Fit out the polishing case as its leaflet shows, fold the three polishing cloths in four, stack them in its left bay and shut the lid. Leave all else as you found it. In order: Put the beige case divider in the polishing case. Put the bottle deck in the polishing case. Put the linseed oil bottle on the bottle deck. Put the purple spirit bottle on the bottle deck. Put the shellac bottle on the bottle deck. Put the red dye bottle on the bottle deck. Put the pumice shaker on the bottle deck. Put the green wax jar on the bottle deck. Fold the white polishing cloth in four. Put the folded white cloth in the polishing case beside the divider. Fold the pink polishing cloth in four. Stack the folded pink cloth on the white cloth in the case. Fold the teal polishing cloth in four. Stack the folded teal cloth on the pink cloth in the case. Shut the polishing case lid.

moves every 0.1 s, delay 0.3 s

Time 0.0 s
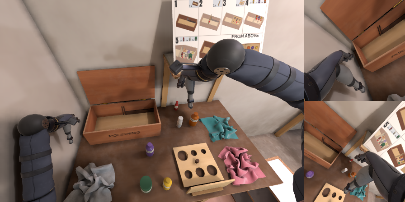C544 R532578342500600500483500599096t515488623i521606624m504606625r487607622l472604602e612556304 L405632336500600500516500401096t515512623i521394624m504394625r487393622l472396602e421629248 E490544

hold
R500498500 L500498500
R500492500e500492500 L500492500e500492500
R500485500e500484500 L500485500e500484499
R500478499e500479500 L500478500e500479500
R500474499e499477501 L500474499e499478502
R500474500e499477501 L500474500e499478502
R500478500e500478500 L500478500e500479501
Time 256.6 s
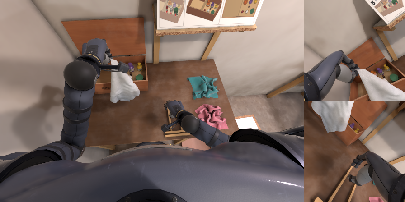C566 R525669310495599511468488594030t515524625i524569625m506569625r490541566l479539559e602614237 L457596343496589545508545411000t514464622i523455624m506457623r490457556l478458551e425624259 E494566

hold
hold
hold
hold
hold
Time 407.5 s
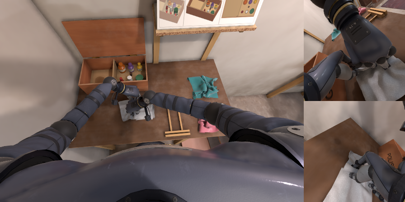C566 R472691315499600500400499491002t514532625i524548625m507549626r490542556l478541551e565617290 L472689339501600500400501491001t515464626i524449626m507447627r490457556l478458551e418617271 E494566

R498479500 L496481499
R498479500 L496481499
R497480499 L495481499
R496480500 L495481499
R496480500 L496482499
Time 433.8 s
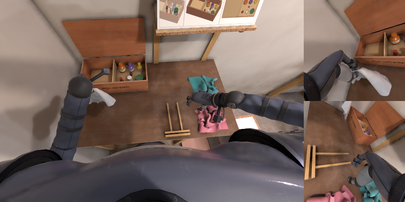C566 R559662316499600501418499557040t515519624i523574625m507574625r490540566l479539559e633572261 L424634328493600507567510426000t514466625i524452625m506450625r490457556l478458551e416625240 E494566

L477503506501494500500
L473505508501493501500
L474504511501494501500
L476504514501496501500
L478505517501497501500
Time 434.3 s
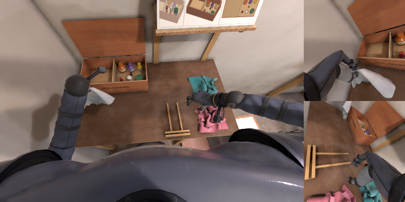C566 R559662316499600501418499557040t515519624i523574625m507574625r490540566l479539559e633572261 L417635330492599508572511431000t513466625i524452625m506450625r490457556l478458551e415624240 E494566

L481507520501499502500
L484507522
L488507523502502501500e493496513
L491508524502503501500
L495508525502505502500
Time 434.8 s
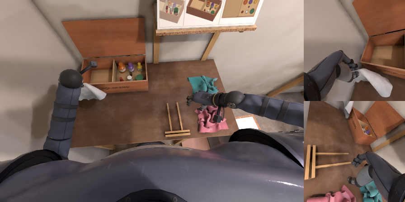C566 R559662316499600501418499557040t515519624i523574625m507574625r490540566l479539559e633572261 L406639340490599508574513434000t513466625i524452625m506450625r490457556l478458551e413623246 E494566

L499508526502506502500
L501509526501508501500
L503510525501509501500
L504510522502509501500
L506510519502510500500
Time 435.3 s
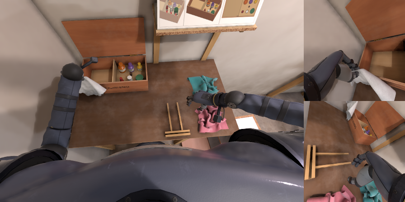C566 R559662316499600501418499557040t515519624i523574625m507574625r490540566l479539559e633572261 L404643354489599512567516428000t513466625i524452625m506450625r490457556l478458551e411621253 E494566

L506508517502510500500
L507508516501510501500
L507509516501510501500
L507509516501510500500
L506508514501508500500
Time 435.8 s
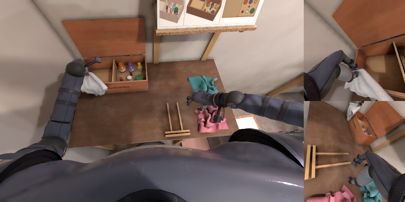C566 R559662316499600501418499557040t515519624i523574625m507574625r490540566l479539559e633572261 L407648365489598516553519417000t514466625i524452625m506450625r490457556l478458551e410619258 E494566

L505506512501507500500
L504504509501506500500
L502503506501504500500
L501502503
hold
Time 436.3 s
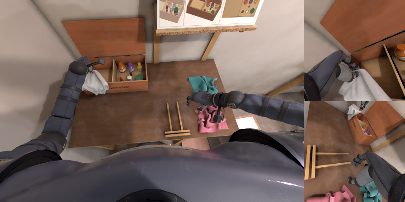C566 R559662316499600501418499557040t515519624i523574625m507574625r490540566l479539559e633572261 L410652372491598518540520411000t514466625i524452625m506450625r490457556l478458551e410617262 E494566

hold
hold
hold
hold
hold
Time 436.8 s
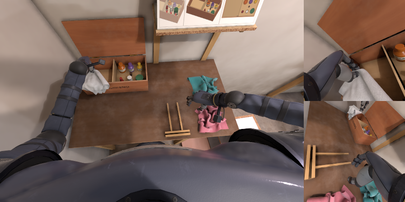C566 R559662316499600501418499557040t515519624i523574625m507574625r490540566l479539559e633572261 L410652373492598519538521410000t514466625i524452625m506450625r490457556l478458551e410617262 E494566

hold
hold
hold
hold
hold
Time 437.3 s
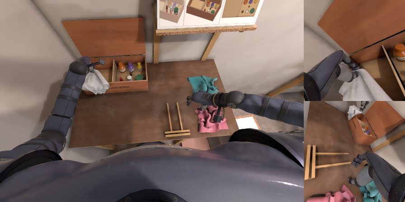C566 R559662316499600501418499557040t515519624i523574625m507574625r490540566l479539559e633572261 L410652373492598519539521410000t514466625i524452625m506450625r490457556l478458551e410617262 E494566

hold
L502501503500502500500
L505503507500503500500
L506505512501504500500
L508507514501506500500
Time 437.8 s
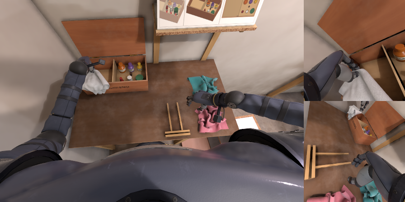C566 R559662316499600501418499557040t515519624i523574625m507574625r490540566l479539559e633572261 L410653373492598519538521410000t514466625i524452625m506450625r490457556l478458551e410617262 E494566

L509508515501507500500
L509508515501507500500
L508509515501506500500
L508510514501506501500
L509511513501507500500
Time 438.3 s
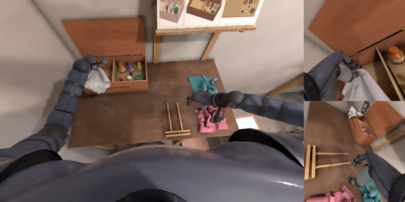C566 R559662316499600501418499557040t515519624i523574625m507574625r490540566l479539559e633572261 L415656381494598521528522406000t514466625i524452625m506450625r490457556l478458551e411615268 E494566

L508512513501507500500
L507513511501506500500
L507515509501506500500
L506517507501506500500
L505518506501505500500
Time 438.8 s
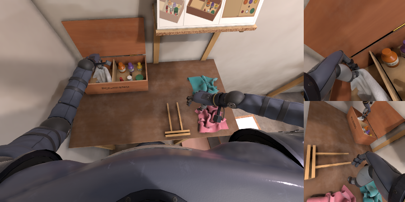C566 R559662316499600501418499557040t515519624i523574625m507574625r490540566l479539559e633572261 L419663388496597523516523404000t514466625i524452625m506450625r490457556l478458551e413613274 E494566

L505518504500504500500
L504519503500504500500
L502519501500504500500
L501519500
L501517500500502500500
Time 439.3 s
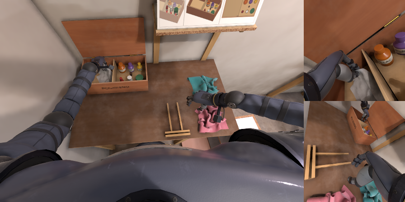C566 R559662316499600501418499557040t515519624i523574625m507574625r490540566l479539559e633572261 L422673391498597524507524403000t514466625i524452625m506450625r490457556l478458551e416611279 E494566

L502514500
L501510500501501500500
L501508499
L500504499
hold
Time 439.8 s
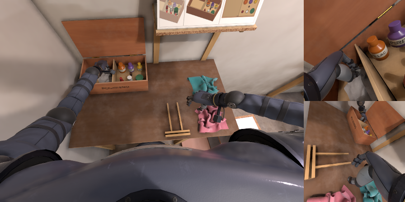C566 R559662316499600501418499557040t515519624i523574625m507574625r490540566l479539559e633572261 L423681391499597524504524403000t514466625i524452625m506450625r490457556l478458551e419610282 E494566

hold
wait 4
L498494498
L495486496500499500500
L493477493500497500500
L491471491499496500500e483503483
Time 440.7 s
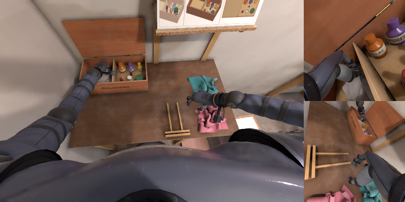C566 R559662316499600501418499557040t515519624i523574625m507574625r490540566l479539559e633572261 L423682391499597524504524403000t514466625i524452625m506450625r490457556l478458551e418610282 E494566

L491468490499496500500
L492468490499496500500
L493469490499497500500
L494469490499497500500
L494468490498497499500
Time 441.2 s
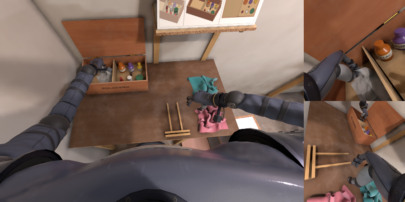C566 R559662316499600501418499557040t515519624i523574625m507574625r490540566l479539559e633572261 L419668387498597524509524403000t514466625i524452625m506450625r490457556l478458551e410612273 E494566

L495468489498497499500
L496467490498497500500
L497468490498497500500
L498467490499497500500
L499467490499497500500
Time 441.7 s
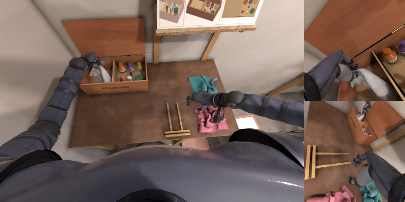C566 R559662316499600501418499557040t515519624i523574625m507574625r490540566l479539559e633572261 L415651381497598521515521404000t514466625i524452625m506450625r490457556l478458551e404611268 E494566

L501467491498498500500
L501467491498498499500
L503468489498498499500
L506469486499498500500e492494502
L508471484499498500500
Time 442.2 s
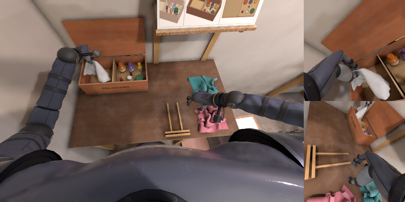C566 R559662316499600501418499557040t515519624i523574625m507574625r490540566l479539559e633572261 L415633375496598519520519404000t514466625i524452625m506450625r490457556l478458551e400609268 E494566

L510474482499498500500
L513476479
L515480477500499500500
L516484476499499500500
L518488475499499500500
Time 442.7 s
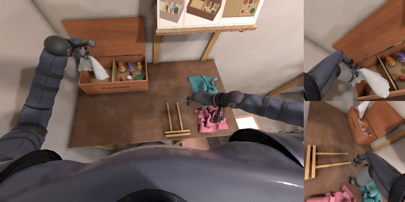C566 R559662316499600501418499557040t515519624i523574625m507574625r490540566l479539559e633572261 L419617367496598517524518405000t514466625i524452625m506451625r490457556l478458551e397607267 E494566

L520493474
L521498473
L521499472
L521500472
L521501473
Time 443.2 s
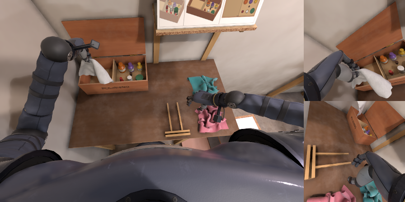C566 R559662316499600501418499557040t515519624i523574625m507574625r490540566l479539559e633572261 L428611353495598517525518405000t514466625i524452625m506451625r490457556l478458551e398609264 E494566

L520503473
L519505473
L519509473498500499500
L518512474497500499500
L517515475497500500500e505506487
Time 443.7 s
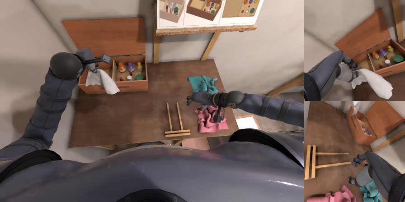C566 R559662316499600501418499557040t515519624i523574625m507574625r490540566l479539559e633572261 L439611338495598517525518405000t514466625i524452625m506451625r490457556l478458551e401614258 E494566

L516518476497500499500e504505485
L514519476497500499500e504505482
L514519476497500499500
L514518477496500499500
L513516479
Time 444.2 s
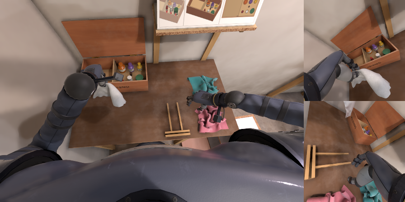C566 R559662316499600501418499557040t515519624i523574625m507574625r490540566l479539559e633572261 L449619325497599513526513404000t514466625i524452625m506451625r490457556l478458551e404618250 E494566

L512514483498500499500
L509511487498500499500
L506508491498500500500
L502504495
hold
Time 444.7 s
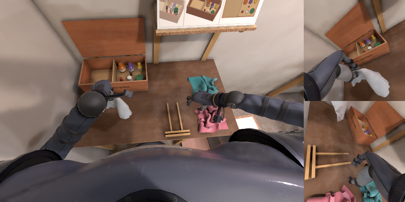C566 R559662316499600501418499557040t515519624i523574625m507574625r490540566l479539559e633572261 L456628314498600508526508404000t514466625i524452625m506451625r490457556l478458551e407620242 E494566

hold
hold
hold
hold
hold
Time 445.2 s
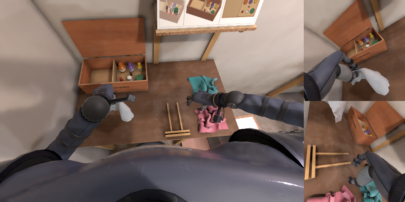C566 R559662316499600501418499557040t515519624i523574625m507574625r490540566l479539559e633572261 L457630312498600507526507404000t514466625i524452625m506451625r490457556l478458551e407621241 E494566

hold
hold
hold
hold
hold
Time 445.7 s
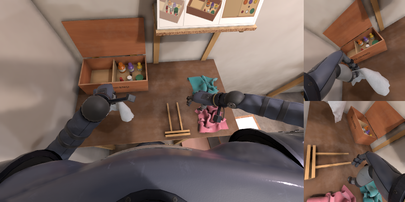C566 R559662316499600501418499557040t515519624i523574625m507574625r490540566l479539559e633572261 L457630312498600507526507404000t514466625i524452625m506451625r490457556l478458551e407621241 E494566

hold
hold
hold
hold
hold
hold
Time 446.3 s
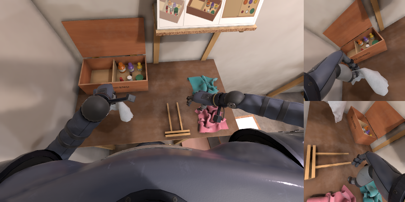C566 R559662316499600501418499557040t515519624i523574625m507574625r490540566l479539559e633572261 L457630312498600507526507404000t514466625i524452625m506451625r490457556l478458551e407621241 E494566

hold
hold
hold
hold
hold
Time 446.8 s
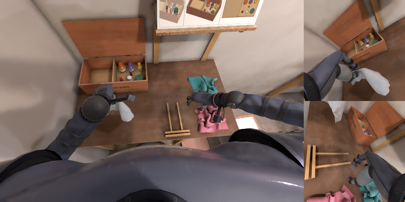C566 R559662316499600501418499557040t515519624i523574625m507574625r490540566l479539559e633572261 L457630312498600507526507404000t514466625i524452625m506451625r490457556l478458551e407621241 E494566

hold
L501504498
L501510497499499500500
L502516495498499499500
L502519494497499499500
L503521493497499499500
L504522495498499499500e498499491
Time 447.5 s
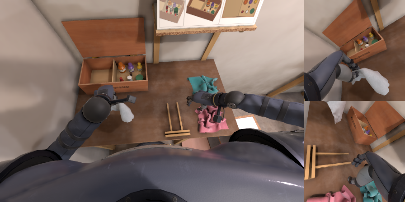C566 R559662316499600501418499557040t515519624i523574625m507574625r490540566l479539559e633572261 L457632311498600505527506404000t514466625i524452625m506451625r490457556l478458551e407621238 E494566

L505522496498500499500
L506522497498501500500
L508521499499502500500
L509521501500503500500
L510520503500504499500
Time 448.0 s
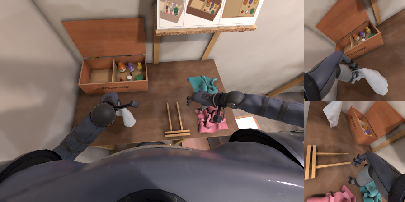C566 R559662316499600501418499557040t515519624i523574625m507574625r490540566l479539559e633572261 L459644308500600501527501404000t514466625i524452625m506451625r490457556l478458551e407621233 E494566

L510520504500505499500
L511519506500505500500
L511518507500505500500
L512517509500506500500
L512517509500506500500
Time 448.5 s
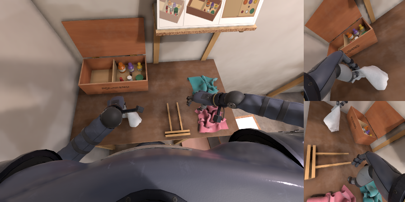C566 R559662316499600501418499557040t515519624i523574625m507574625r490540566l479539559e633572261 L464655309500600500521500402000t514466625i524452625m506451625r490457556l478458551e409622233 E494566

L512516510500506500500
L512516510500507500500e503501512
L513515511500507500500e502501513
L513515511501507499500
L513514511501508499500
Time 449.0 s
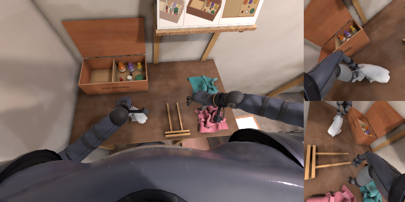C566 R559662316499600501418499557040t515519624i523574625m507574625r490540566l479539559e633572261 L471665314500600500510500400000t514466625i524452625m506451625r490457556l478458551e412623238 E494566

L512513511500508500500
L512512511500508500500
L512511511501508499500
L511511510501508499500
L510509509501508500500
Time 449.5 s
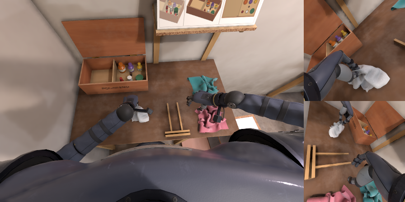C566 R559662316499600501418499557040t515519624i523574625m507574625r490540566l479539559e633572261 L478672320500600500496500400000t514466625i524452625m506451625r490457556l478458551e415624244 E494566

L506506505
L502502502
hold
hold
hold
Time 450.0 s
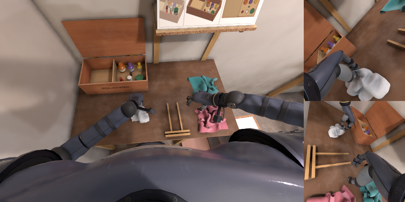C566 R559662316499600501418499557040t515519624i523574625m507574625r490540566l479539559e633572261 L483677324500600501484501401000t514466625i524452625m506451625r490457556l478458551e416624248 E494566

L504504504500504500500
L509508509500507500500
L511509511500508500500
L510507511500508500500
L510507509500508500500
L511506509500508499500
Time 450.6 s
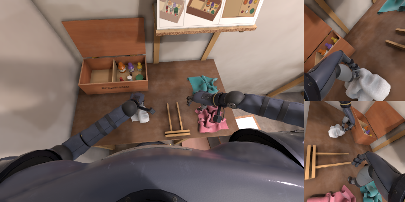C566 R559662316499600501418499557040t515519624i523574625m507574625r490540566l479539559e633572261 L485679327500600501478501403000t514466625i524452625m506451625r490457556l478458551e417623252 E494566

L510505510500508499500
L510504510500508500500
L510504509500508500500
L510504509500508500500
L510504509500508500500
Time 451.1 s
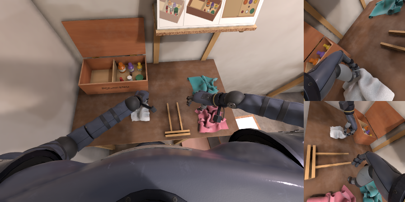C566 R559662316499600501418499557040t515519624i523574625m507574625r490540566l479539559e633572261 L491683332500600501463501407000t514466625i524452625m506451625r490457556l478458551e420622260 E494566

L510503509500508500500
L510504509500508499500
L510504509500507499500
L508503509500506500500
L507503507500506500500
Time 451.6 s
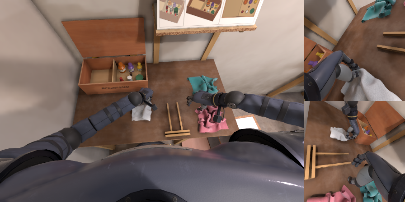C566 R559662316499600501418499557040t515519624i523574625m507574625r490540566l479539559e633572261 L496685337500600501450501414000t514466625i524452625m506451625r490457556l478458551e422620267 E494566

L505502505500505500500
L504501503500503500500
L502500502
hold
hold
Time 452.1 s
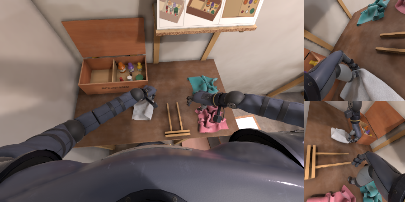C566 R559662316499600501418499557040t515519624i523574625m507574625r490540566l479539559e633572261 L500687341500600501441501420000t515466625i524452625m506451625r490457556l478458551e425618273 E494566

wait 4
Lt501490497i499503499m500503498l500500501
Lt501499499i501492501m501492500r500500503
Lt500510500i501480502m500479501r500502505l501502505
Lt500515500i500477501m500479500r500503508l501503507
Lt500514500i500481498m500483499r500502506l501502506
Lt500507500i499490498m500492499r500501505
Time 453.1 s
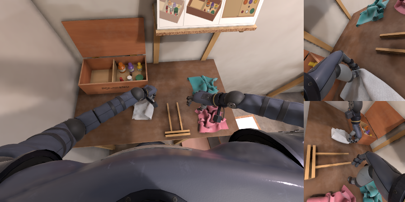C566 R559662316499600501418499557040t515519624i523574625m507574625r490540566l479539559e633572261 L500687341500600501440501420003t515466624i524449626m507446625r490457558l478458552e425618273 E494566

Lm500497500r500500502l500500502
hold
hold
hold
hold
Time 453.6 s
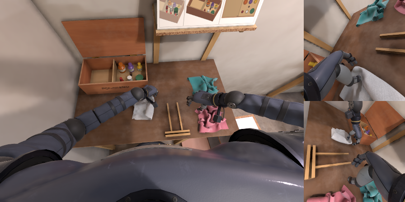C566 R559662316499600501418499557040t515519624i523574625m507574625r490540566l479539559e633572261 L500687341500600501440501420040t515481625i524426625m507425625r490460566l478461559e425618273 E494566

hold
L501494501500503500500e495495507
L502487502500506500500
L502485503500509500500
L502487501500511499500
L500489500500512499500
L499490499500513500500
L500491498500513500500
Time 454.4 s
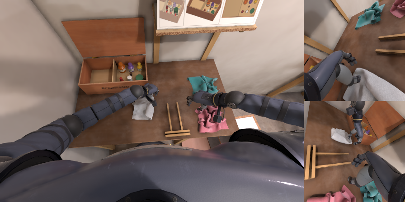C566 R559662316499600501418499557040t515519624i523574625m507574625r490540566l479539559e633572261 L501682342501600501433501426040t515481625i524426625m507425625r490460566l478461559e421614278 E494566

L499493499500513500500
L499495499500513500500
L499496499500512500500
L499498498499512500500
L498499497499512500500
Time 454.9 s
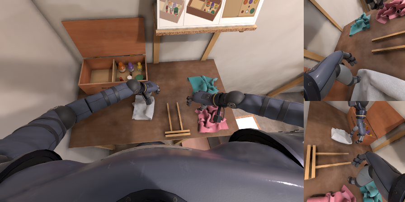C566 R559662316499600501418499557040t515519624i523574625m507574625r490540566l479539559e633572261 L501677341501600501417501444040t515481625i524426625m507425625r490460566l478461559e417608285 E494566

L498500498500513499500
L498500498500513499500
L498500499500512500500
L498500498500512500500
L499500498499511500500
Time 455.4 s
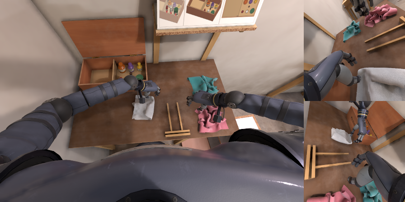C566 R559662316499600501418499557040t515519624i523574625m507574625r490540566l479539559e633572261 L500677340502600501406502465040t515481625i524426625m507425625r490460566l478461559e416603289 E494566

L499500498499509500500
L499499499500507500500
L499499500500505500500
L500500500500503500500
hold
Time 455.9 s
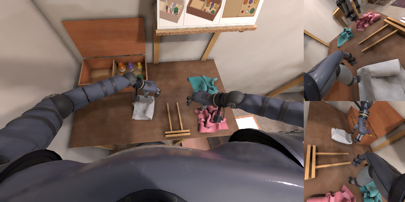C566 R559662316499600501418499557040t515519624i523574625m507574625r490540566l479539559e633572261 L500677339501600500401501484040t515481625i524426625m507425625r490460566l478461559e417602291 E494566

hold
hold
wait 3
R493501500500498500500t500495500i500505500m500505500 L500500500t500496499i500501500m500501500
R485501499500495501500 L501502501500501500500t501491499i500503500m500503500r500500498l501499499
R476502499501492501500 L502504502t500497500i500501500m500501500r501500500l501500500
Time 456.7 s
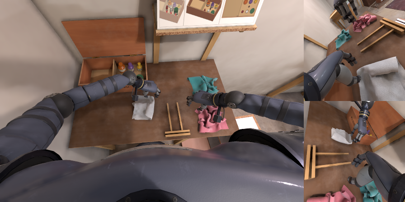C566 R559662316499600501418499557040t515519624i523574625m507574625r490540566l479539559e633572261 L500677339501600500401501488040t515481625i524426625m507425625r490460566l478461559e418602291 E494566

R470502499501490501500 L503505502500502500500t500495500i500502500m500502500r500500499l500500499
R467503498500489501500 L503505502t500504500i500499500m500500501r500500501l500500501
R466503498500489501500 L503505502t500503500m500500501
R466503499501490501500 L503506501i500499500m499500500
R467504499501490502500 L502507500m500500499
